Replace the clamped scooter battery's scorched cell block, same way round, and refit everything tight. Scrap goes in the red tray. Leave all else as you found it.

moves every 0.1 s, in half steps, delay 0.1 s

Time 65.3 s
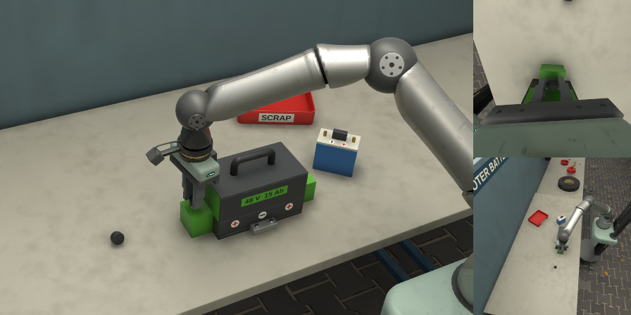C539 R495754524500600501424500566024e581668529

R506500497500392500500
R503500497500434500500
R501500499499486499510
R497500500499546499506
R496500501500594500500
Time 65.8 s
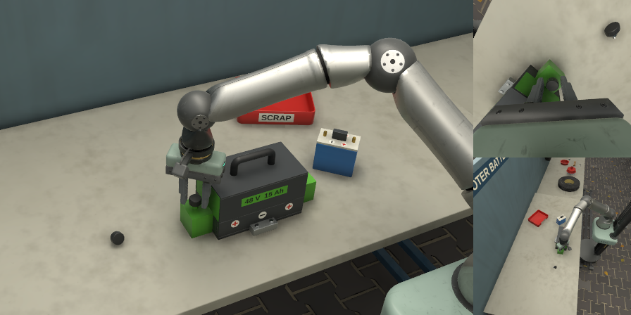C539 R496754524500600500406500535030e582670531

R494500503501612501500e495486476
R496500504500616500500
R497500506499616501500
R499500504500616500500
R502500507500616500500
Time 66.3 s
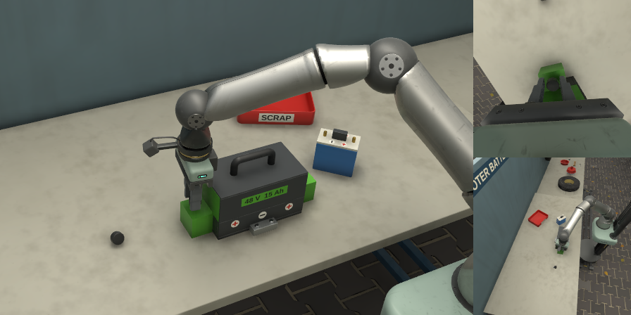C539 R495754525500600500489500599030e580665524

R500500506500608500500
R500498503500566500500
R499500501500514500490
R500500500500454500500
R500500494500406500500e506514528
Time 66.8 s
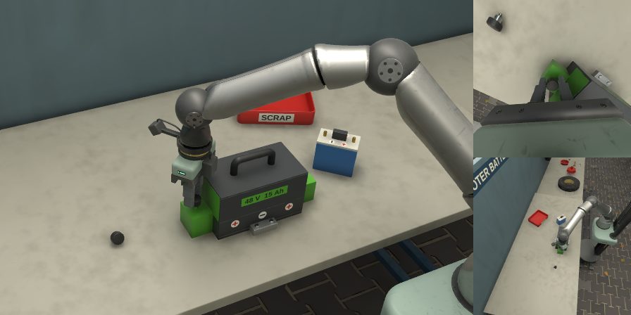C539 R495754526500600500525500597024e580664521

R501500493500386500500
R501500493500384500494
R503500494500384500500
R504500496500384500500
R504500496500384500500
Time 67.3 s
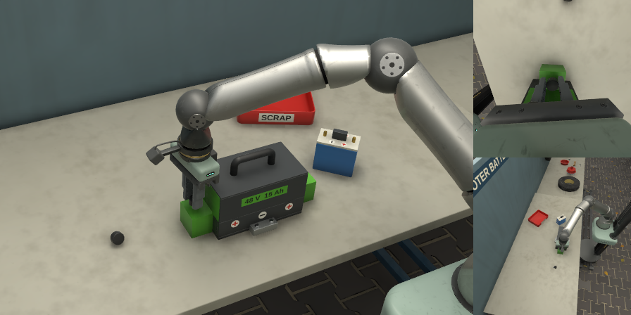C539 R495754524500600500425500566024e582668529

R506500497500392500500e506520531
R504500499500432500500
R501500499500484500510
R497500500500546500506
R496500501500594500500
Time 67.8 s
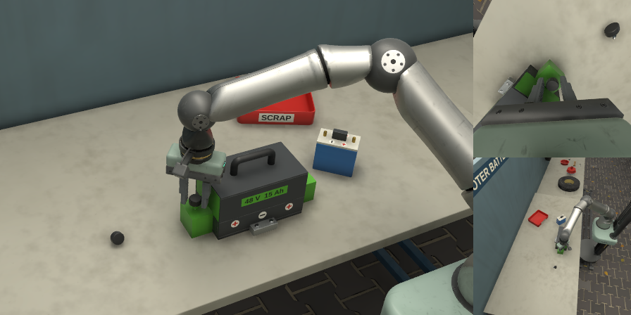C539 R496754524500600500406500534030e582670532

R494500503500614500500
R496500504500616500500
R497500506500616500500
R497500506500616500500e495488479
R500500506500616500500
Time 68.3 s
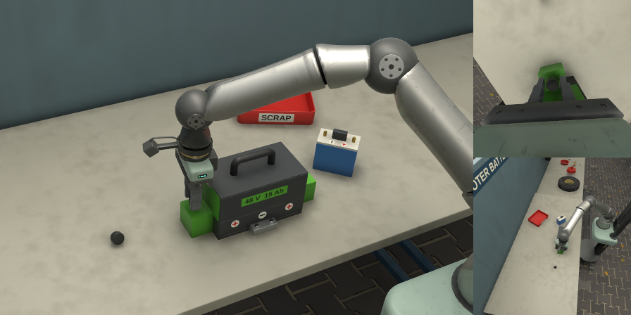C539 R495754525500600500489500599030e580665524

R502500507500608500500
R500498503500568500500
R500500500500514500490
R500502497500452500500
R500500494500406500500
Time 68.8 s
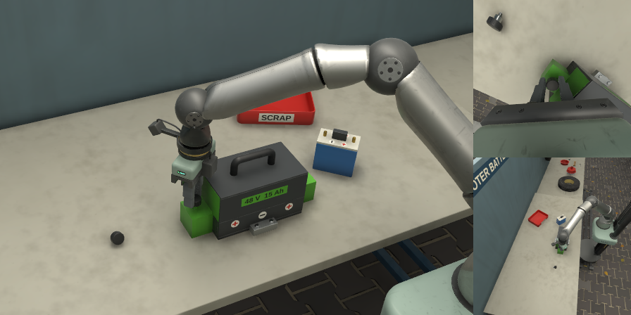C539 R495754526500600500524500597024e580664521

R500500494500388500500
R501500493500384500500e508518532
R503500494500382500495
R503500494499384499500
R504500496500384500500
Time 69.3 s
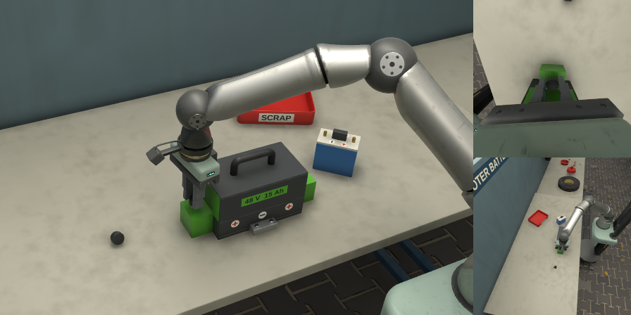C539 R495754524500600500425500566024e582668529

R504500496500392500500
R503500497500434500500
R501500499500476500500
hold
hold
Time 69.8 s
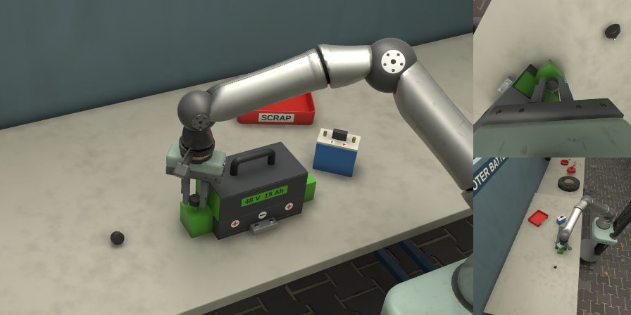C539 R496754524500600500402500519024e583670532

R497500500500550500510
R496500501499600501506e493490482
R496500501499616501500
R496500507499616499500
R496500504499616499500
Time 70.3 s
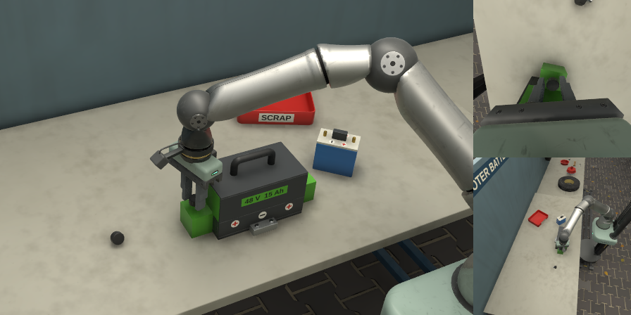C539 R495754524500600500447500585030e581667527

R497500506500616500500
R502498507500616500500
R500500506500608500500e497488480
R500500503500566500500
R500500500500514500490
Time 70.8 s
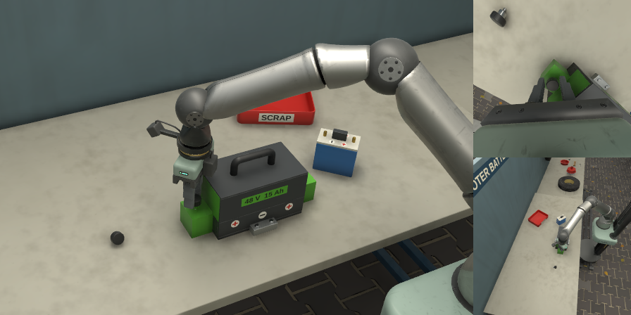C539 R495754526500600500538500592030e580664521

R500500497500454500500
R500500494500406500500
R500502494500388500500
R501502493500384500495
R503502494500384500500
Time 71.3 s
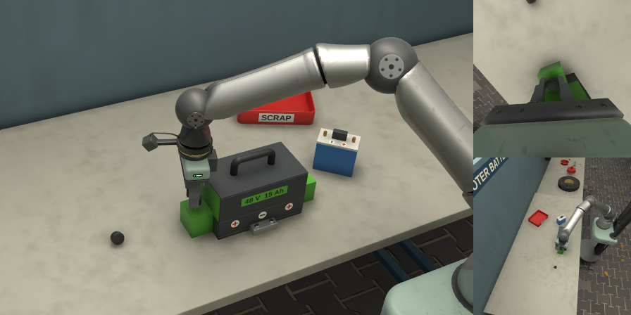C539 R495754525500600500460500592024e581666526

R503502494500384500500e509518531
R504500496500384500500
R504500496500392500500
R503500497500432500500
R501500499500484500510
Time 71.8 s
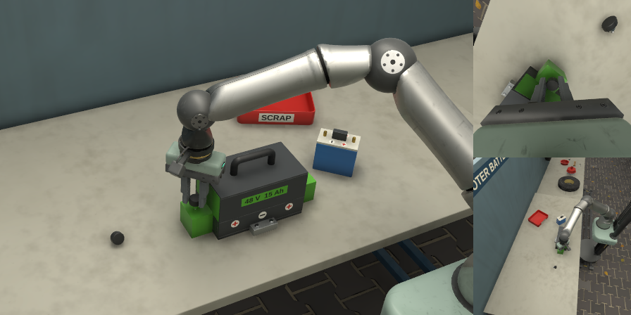C539 R496754524500600500402500521024e582670532

R497502500500546500506
R496500501500594500500e494490483
R494500503499614501500
R497500506499616501500
R497498506500616500500
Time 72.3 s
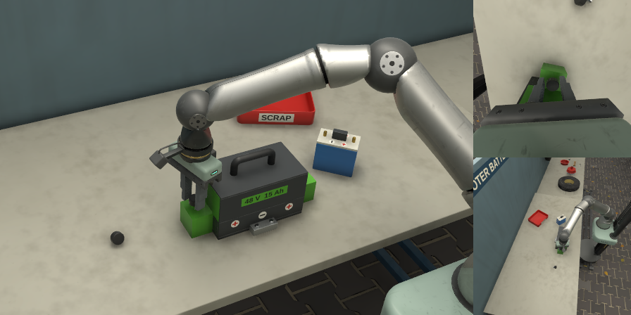C539 R495754524499600500447500585030e581667527

R497500506500616500500
R499500504500616500500
R500500506500608500500
R501498504500566500500
R501500501500514500490
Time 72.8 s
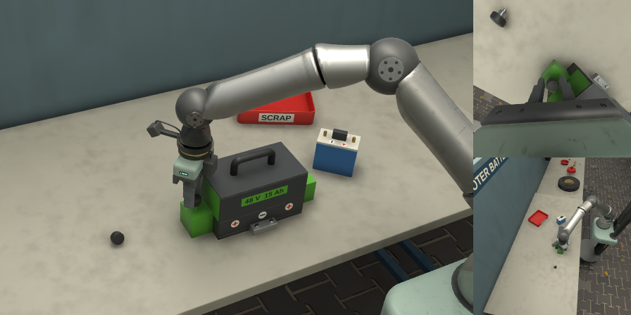C539 R495754526500600500538500592030e580663520

R500502497500454500500e503510520
R500502494500406500500
R500502494500386500500
R501502493501382499495
R503502494500382500500
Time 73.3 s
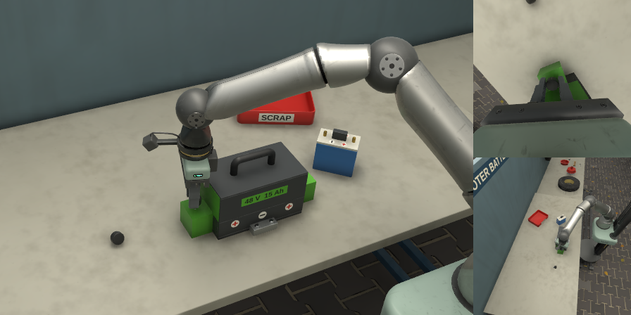C539 R495754525500600500461500592024e581666526

R503502494500382500500
R504502496500384500500e506520531
R504502496500392500500
R503502497500432500500
R501502499500484500510
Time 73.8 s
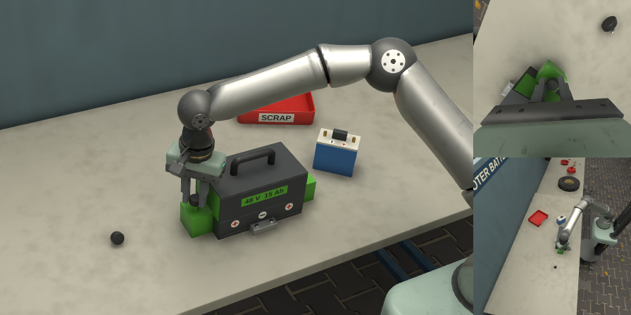C539 R496754524500600500402500520024e583670532

R499502501500538500506
R497500503500580500500
R497498503500596500500
R500500506500598500500e497488483
R500500506500598500500
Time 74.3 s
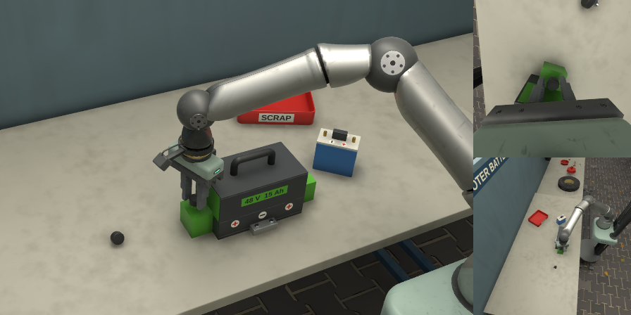C539 R496754525500600500436500577030e582667528

R501500504500598500500
R503498500500596500500
R504500501500590500500
R501500501500556500500
R500500500500512500470
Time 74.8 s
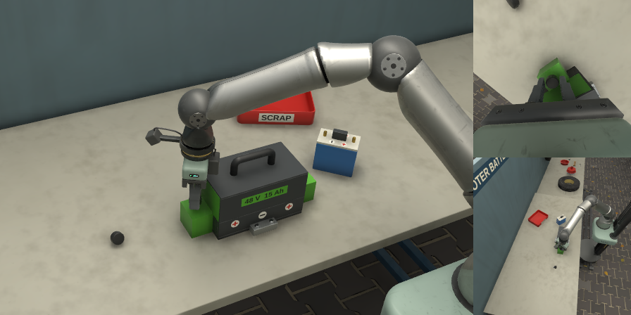C539 R496754525500600500511500599030e581663522

R500500500500454500500
R501500499500408500500
R501500499500390500500e508520535
R500500500500386500500
R500502500500386500500
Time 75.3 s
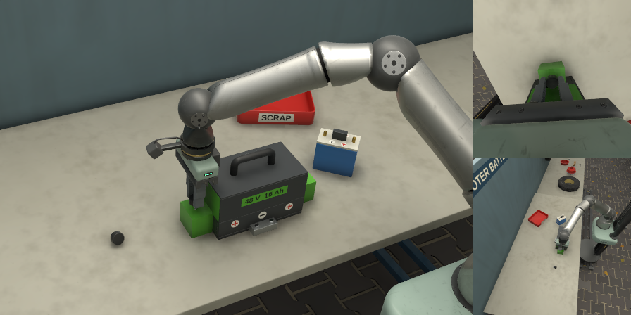C539 R496754525500600500438500578024e582667529

R500500500500394500500
R500500500500434500500
R500498500
R501494499
R500492500500500500500
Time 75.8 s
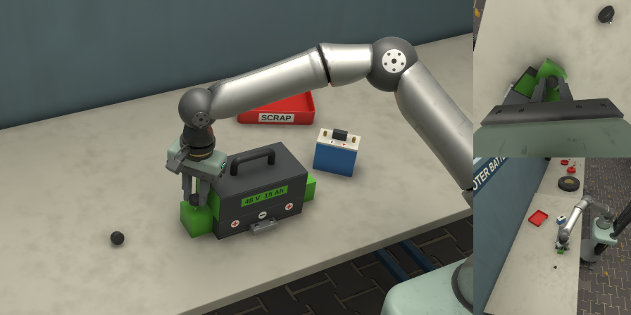C539 R496753525500600500407500538024e583669532

hold
hold
hold
R500486500
R497472497501496501500
R483470489507488510500
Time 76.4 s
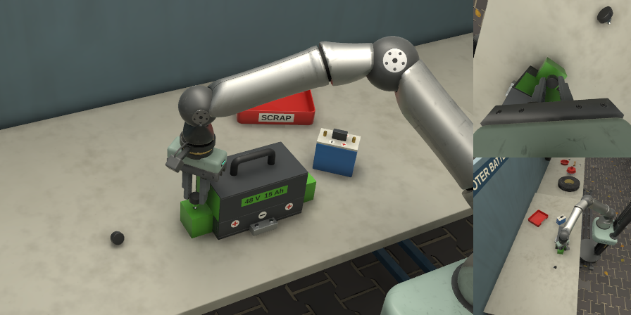C539 R496751525500600500407500537024e584668531

R466480478513478515500
R447496466520466519500
R433508457527460524500
R427514452533456526500e472502462
R427518452536456526500
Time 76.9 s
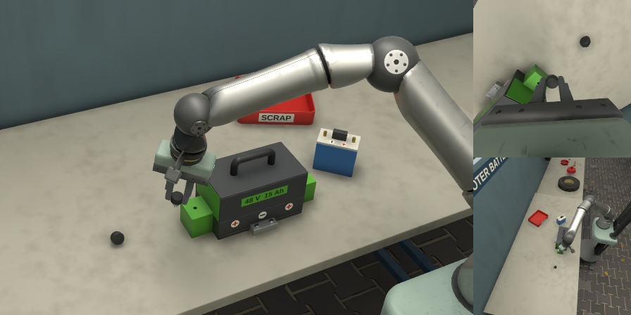C539 R483748517480597515403479508024e579666523

R427522452537456522500
R426522450541458520500
R427522452544460518500
R430524452546462516500
R428524453548464516500
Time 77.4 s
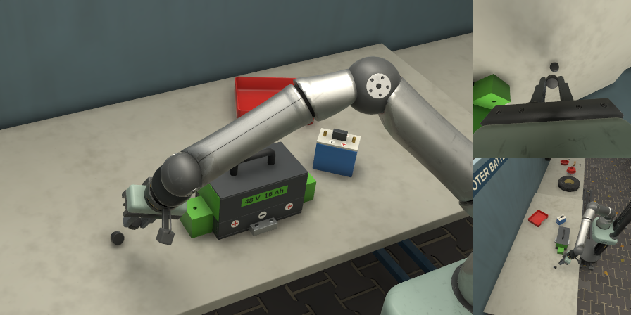C539 R463754503453581536414469459024e568671506

R430526452550466515500e453546430
R431528453553470512500e453558430
R437532456554472510500
R447534463547478509500
R463532475537484508500
